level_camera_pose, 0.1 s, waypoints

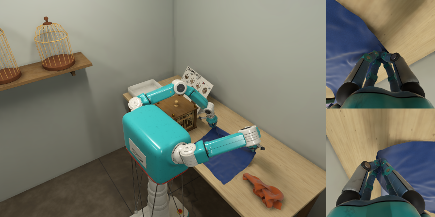R 585 1234 1201, 29 94 20, -94 24 24, 0, tips 0 -7 125, 8 0 128, 0 4 124, -10 0 126. L 370 1267 1492, 29 94 18, -53 0 85, 0, tips 0 6 124, 5 0 124, 0 -4 127, -9 0 125. Base. Camera 1353, -1 59 81, 100 2 0
R646809550529594520406524524000t500500500i500500500m500500500r500500500 L593817623529594518447500585000t500500500i500500500m500500500r500500500 B500500500

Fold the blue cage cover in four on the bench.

R647809551528594519406524524000t500527481i457500467m500467471r537500470 L593817623528594517447501585000t500476483i468500472m500538470r535500472
